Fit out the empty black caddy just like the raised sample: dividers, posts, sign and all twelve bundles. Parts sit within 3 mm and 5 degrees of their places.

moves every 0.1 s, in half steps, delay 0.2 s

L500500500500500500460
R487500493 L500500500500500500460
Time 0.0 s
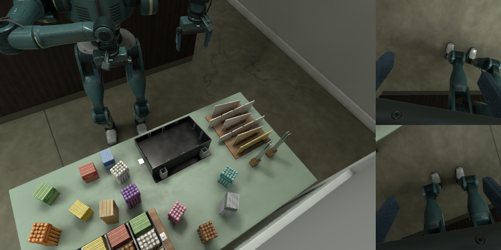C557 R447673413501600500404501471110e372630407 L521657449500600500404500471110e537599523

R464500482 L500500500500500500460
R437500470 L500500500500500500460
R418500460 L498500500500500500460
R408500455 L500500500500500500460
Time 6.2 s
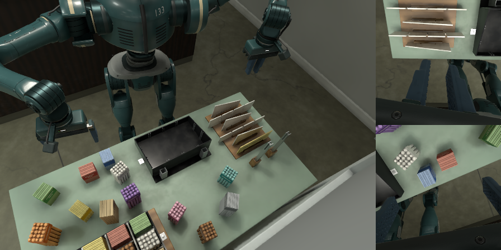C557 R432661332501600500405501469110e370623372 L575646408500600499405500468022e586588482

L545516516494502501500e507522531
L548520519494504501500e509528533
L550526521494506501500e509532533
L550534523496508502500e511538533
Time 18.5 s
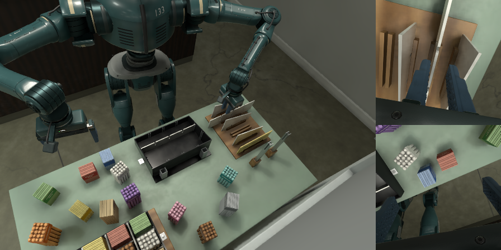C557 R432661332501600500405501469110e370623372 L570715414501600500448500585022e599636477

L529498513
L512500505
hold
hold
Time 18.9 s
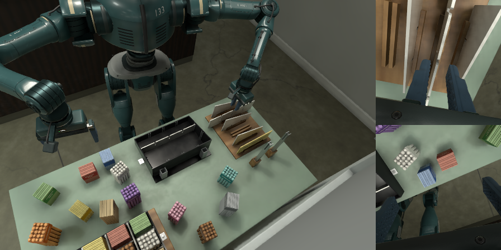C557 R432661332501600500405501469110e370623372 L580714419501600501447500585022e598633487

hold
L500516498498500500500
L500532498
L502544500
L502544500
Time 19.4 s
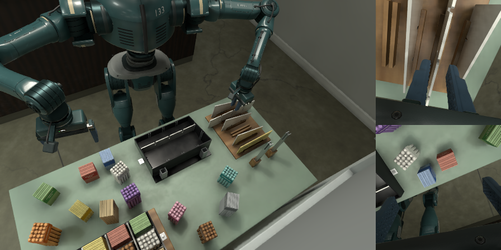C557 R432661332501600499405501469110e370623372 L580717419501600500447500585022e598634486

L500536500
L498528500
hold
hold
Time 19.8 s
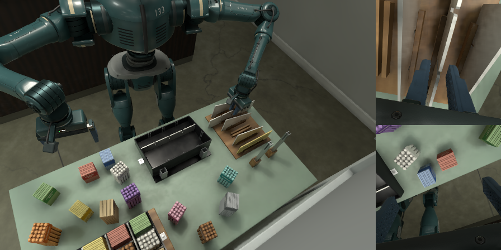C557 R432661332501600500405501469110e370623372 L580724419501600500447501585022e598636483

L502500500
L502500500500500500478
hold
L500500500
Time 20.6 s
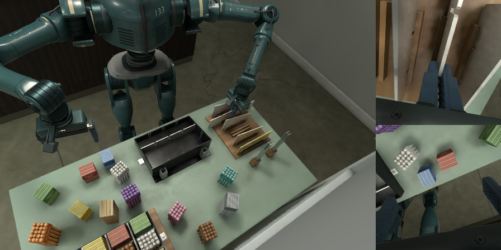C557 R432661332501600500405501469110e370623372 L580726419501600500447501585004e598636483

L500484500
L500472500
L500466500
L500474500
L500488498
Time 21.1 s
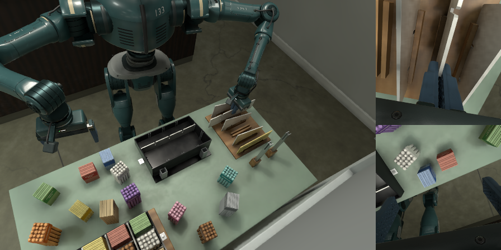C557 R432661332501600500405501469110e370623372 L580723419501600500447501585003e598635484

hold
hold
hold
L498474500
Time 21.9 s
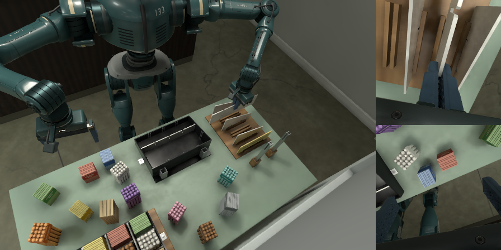C557 R432661332501600499405500469110e370623372 L578711418501600499447501585003e598633487

L423474444
L418490440
L414496439
L414496437
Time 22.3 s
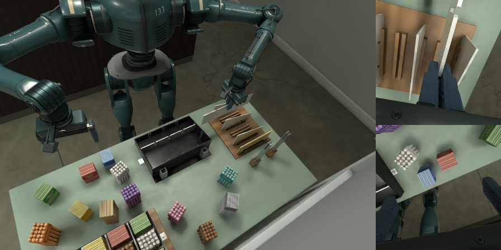C557 R432661332501600499405500469110e370623372 L566703408501600500447501585003e599633476

L414496437
L414498437e470510395
L414496437e460506394
L414496437e454506399
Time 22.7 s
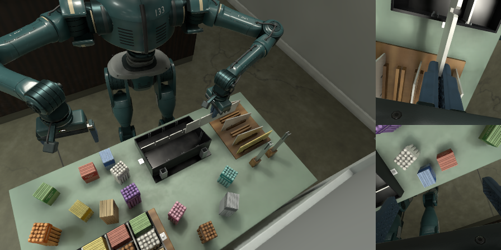C557 R432661332501600499405500469110e370623372 L547703395501600500447500585003e596637454

L414496437e447508404
L416496437e442506412
L416496437
L418496440
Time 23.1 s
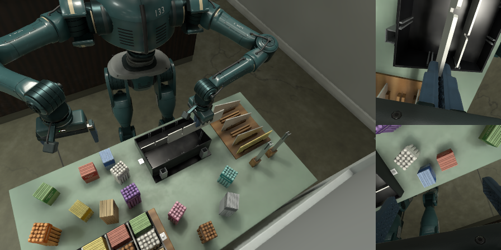C557 R432661332501600500405500469110e370623372 L529702381500600500447500585003e587638432

L427498447
L451510463
L476520482
L492516495
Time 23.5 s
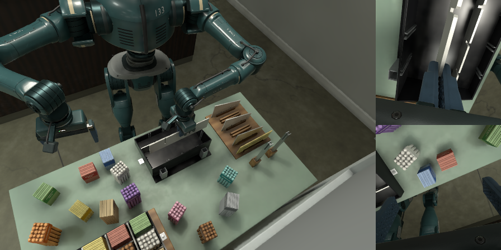C557 R432661332501600499405500469110e370623372 L512702369500600500447500585003e573640415

L500506500
hold
hold
L500510500
L500520500502502500500
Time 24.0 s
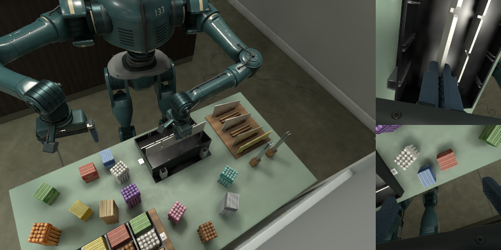C557 R432661332501600500405501469110e370623372 L510705368500600500447500585003e570641413

L500524500
L500522500
L498526502
L500534500
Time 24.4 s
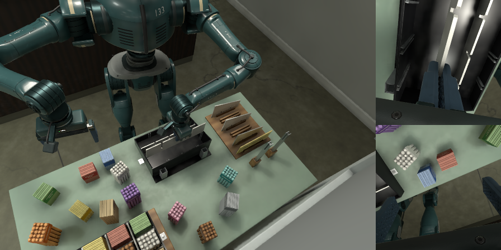C557 R432661332501600500405501469110e370623372 L511709368500600501448499585003e569644413

L500542500e494514499
L500548500
L500548500
L500548500
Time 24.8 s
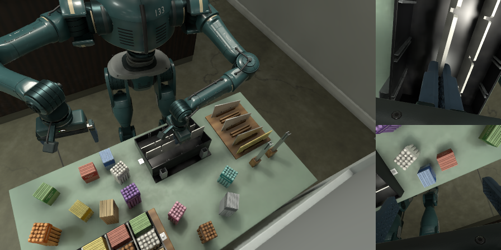C557 R432661332501600500405501469110e370623372 L510715368500600501448499585003e568646413

L500536500
L500524500
L500512500
hold
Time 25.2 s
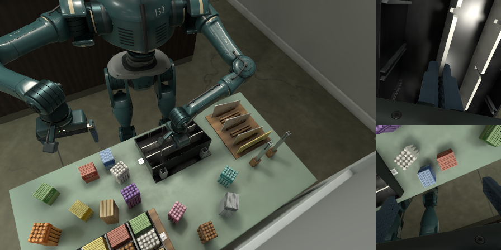C557 R432661332501600500405501469110e370623372 L510725368500600501448499585003e567651413

hold
L500502500500500500515
hold
hold
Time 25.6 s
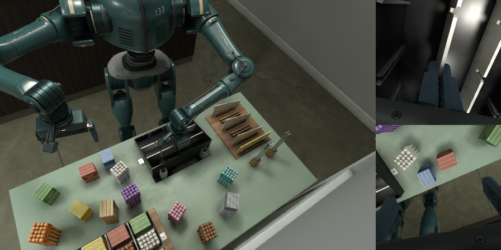C557 R432661332501600499405501469110e370623372 L510726368500600501448499585005e567652414

hold
L500496500
L502474500
L506450505500500500504
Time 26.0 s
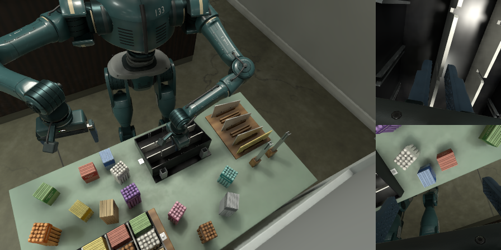C557 R432661332501600500405501469110e370623372 L510726368500600501448499585018e567652414

L522438522
L544442543
L564460561e567468555
L573480572e570474569
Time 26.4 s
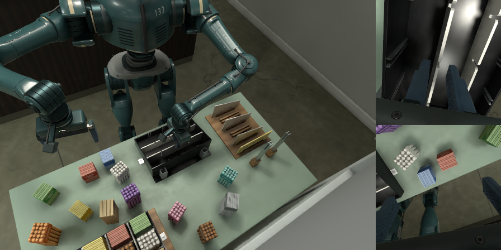C557 R432661332501600500405501469110e370623372 L512718370500600500448500585022e570648415

L577492576
L579492576
L579492576
L579492576
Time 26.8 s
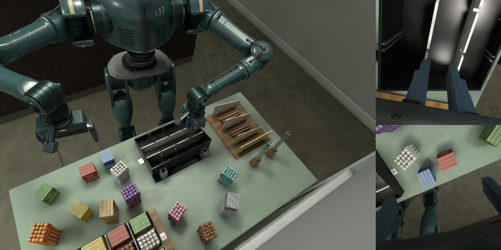C557 R432661332501600500405501469110e370623372 L529712386500600500448500585022e588642435

L579492576
L579492576
L579492574
L577492574
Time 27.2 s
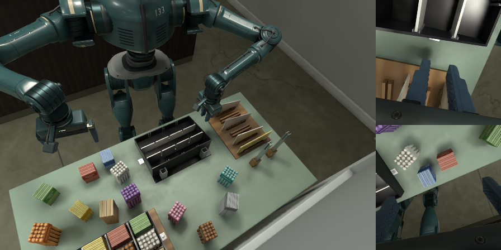C557 R432661332501600500405501469110e370623372 L546710402500600500448500585022e597638458

L577492574502498498500
L577494574
L572500567
L563510558500500500500
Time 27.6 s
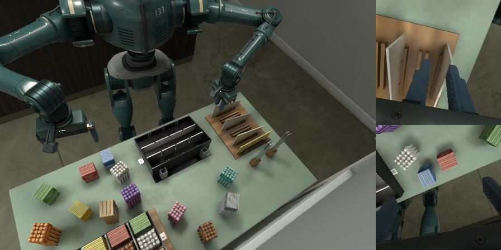C557 R432661332501600500405501469110e370623372 L561708416501600500448500585022e599634478

L540524538
L519530516
L504522502
hold
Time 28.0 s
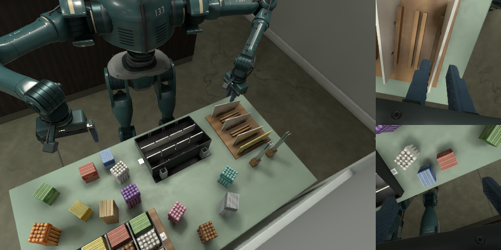C557 R432661332501600499405501469110e370623372 L574710428501600500447500585022e596631495

hold
hold
hold
L500516498
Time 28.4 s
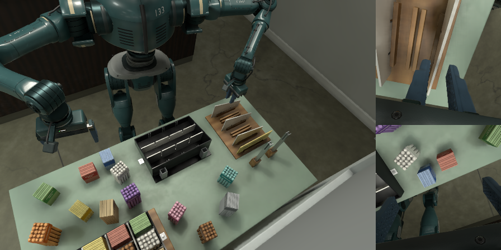C557 R432661332501600499405501469110e370623372 L574713429501600501447500585022e596631495

L502534500498500500500
L502544500
L500546500
L500538500
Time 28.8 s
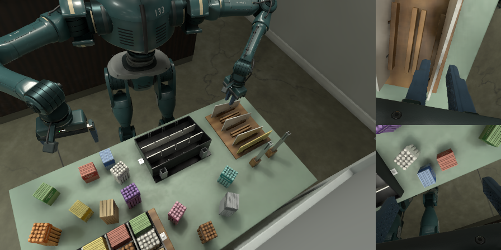C557 R432661332501600499405501469110e370623372 L574719429501600500447501585022e597632493

L500528502
L500514500
L500506500
hold
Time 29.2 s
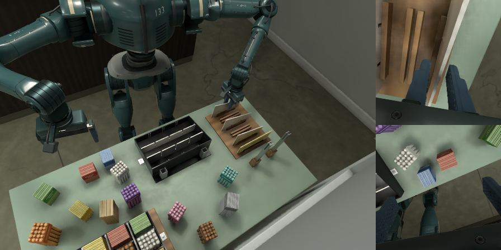C557 R432661332501600500405501469110e370623372 L574725429501600500448501585022e597634490

L500500500500500500478
hold
hold
hold
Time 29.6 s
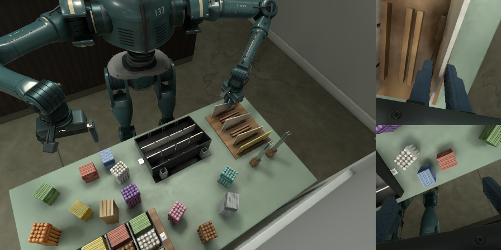C557 R432661332501600500405501469110e370623372 L574726429501600500448501585013e597634490

L500498500
L500488500
L500476500
L500470500
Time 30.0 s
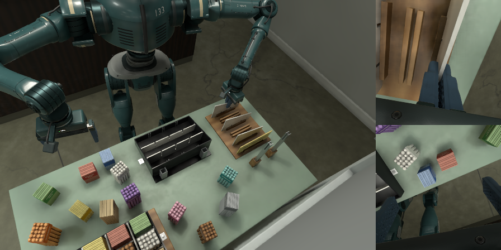C557 R432661332501600500405501469110e370623372 L574725429501600500448501585003e597633490

L500470500
L500480500
hold
hold
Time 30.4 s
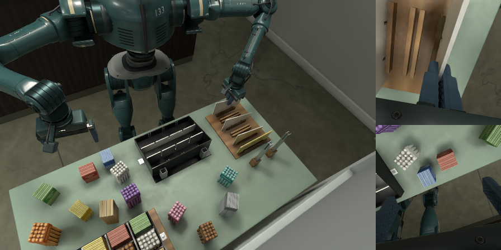C557 R432661332501600500405501469110e370623372 L574719429501600500447501585003e597632493

hold
L498474498
L495446493500496500500
L476434480500486500500
L453444465502474500500
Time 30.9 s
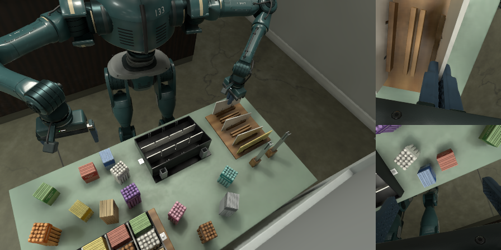C557 R432661332501600500405500469110e370623372 L574717428501600500447501585003e596632493

L438464454502466500500
L431482447500462500500e517510413
L429490447500462500500
L429490447500462500500
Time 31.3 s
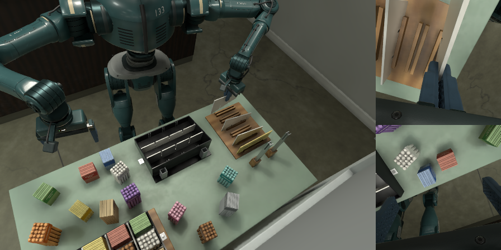C557 R432661332501600499405500469110e370623372 L566705422501600500434501575003e598633487

L429492449502462502500
L429492447500460502500
L431492447500460500500
L429492445500460500500e476506401
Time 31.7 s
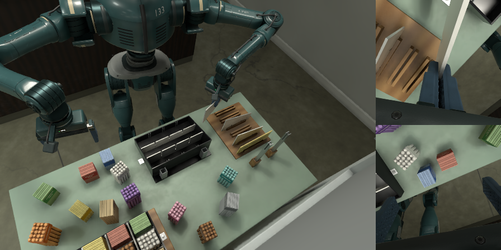C557 R432661332501600499405500469110e370623372 L549703409501600501414500551003e598636460

L429492447500462500500e469504405
L429492447498462500500e463506410
L429492445498460500500
L431490445500460502500
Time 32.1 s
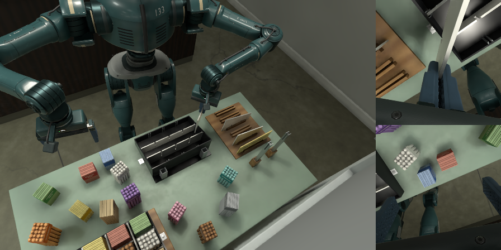C557 R432661332501600499405500469110e370623372 L535702399501600501404501528003e593637444

L429492447500462502500
L431492447498462500500
L429492445498460500500
L429490445498462500500e440498438
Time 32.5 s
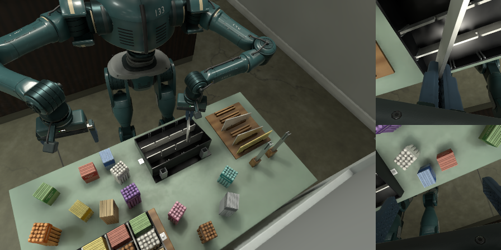C557 R432661332501600499405500469110e370623372 L518700386500600501400500496003e580640423

L429492445498462500500e435498441
L431492445498462500500e433500447
L433492449498464502500e432500453
L438494454498466502500
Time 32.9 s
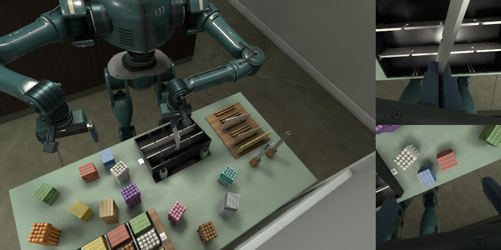C557 R432661332501600499405500469110e370623372 L505698375501600500404501471003e570640413

L457504466498476500500
L478516482498488500500
L493516493
hold
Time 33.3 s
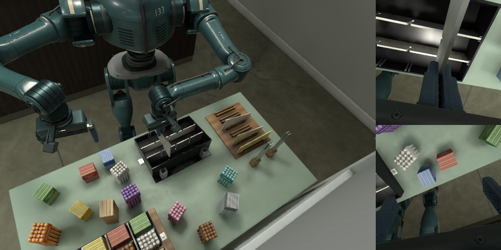C557 R432661332501600500405501469110e370623372 L492698366501600500414501449003e556641404

L500500500500500500500
hold
L500502500
L500510500
L498518502502500500500
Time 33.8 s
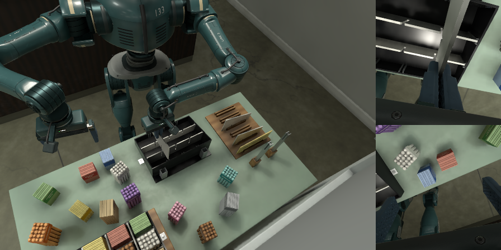C557 R432661332501600500405501469110e370623372 L492700365500600500415500448003e556641404

L498522502
L500522500
L500526500
L500528500
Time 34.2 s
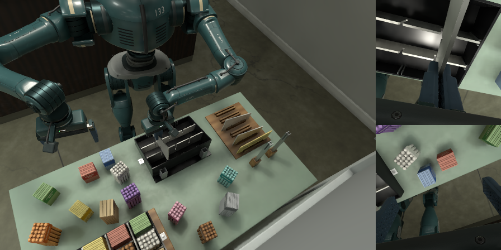C557 R432661332501600500405501469110e370623372 L491704365500600501415501448003e555643404

L500532500
L500532500
L500534500
L500534500
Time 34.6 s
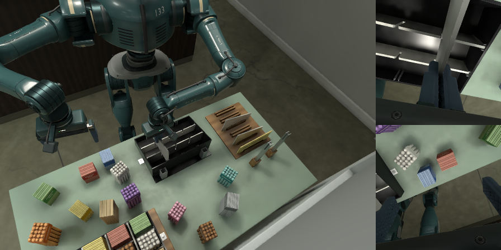C557 R432661332501600500405501469110e370623372 L491710365500600501415501448003e555646405

L500534500
L500534500
L500536500e496512502
L500538500e494512501
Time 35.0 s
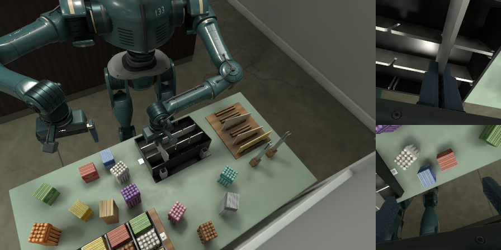C557 R432661332501600500405501469110e370623372 L491718365500600501415501448003e553651405

L500532500
L500524500
L500514500
hold
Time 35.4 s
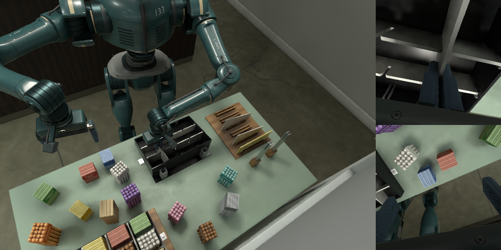C557 R432661332501600499405501469110e370623372 L491725365500600501415501448003e552653406

hold
L500502500500500500515
hold
hold
hold
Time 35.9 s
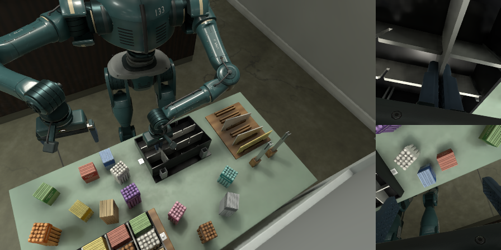C557 R432661332501600499405501469110e370623372 L491726365500600501415501448009e552654406

L500484500
L500458500
L502430500
L504412502
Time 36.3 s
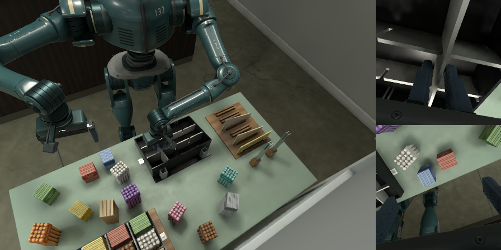C557 R432661332501600500405501469110e370623372 L491725365500600501415501448018e552654406

L519416508500508500504e528452501
L546440521500522500500
L569470533502532500500
L579490538502538500500
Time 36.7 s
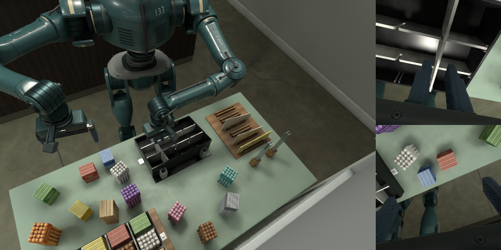C557 R432661332501600500405501469110e370623372 L493708366500600500414500449022e556646405

L581500538502540500500
L583502538500540498500
L581504538500538498500
L581504538502538500500
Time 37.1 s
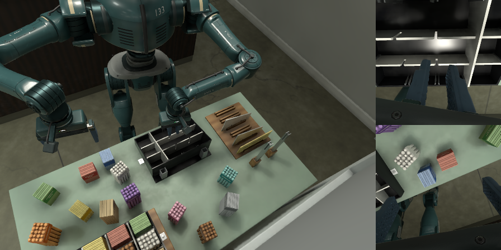C557 R432661332501600500405501469110e370623372 L509704373500600500404500474022e571642414

L581504538502538500500e556486566
L581502538502540500500e552480567
L581502536500540500500
L581502538500540500500
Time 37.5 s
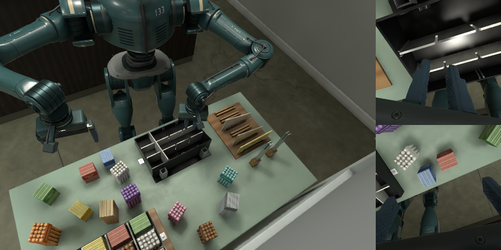C557 R432661332501600500405501469110e370623372 L528705383500600500400500505022e587639432

L581504538500538500500
L581504536500538498500
L581502536500540498500
L579502536500540500500
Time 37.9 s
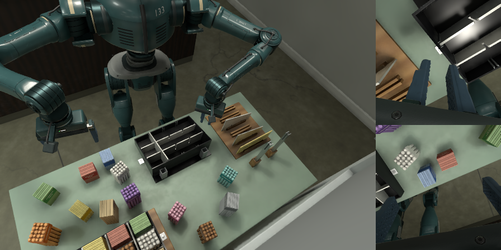C557 R432661332501600500405501469110e370623372 L543705390500600500405500530022e593637444

L581502538502538500500
L581504538502538498500
L583504536500540498500
L583504536500540500500
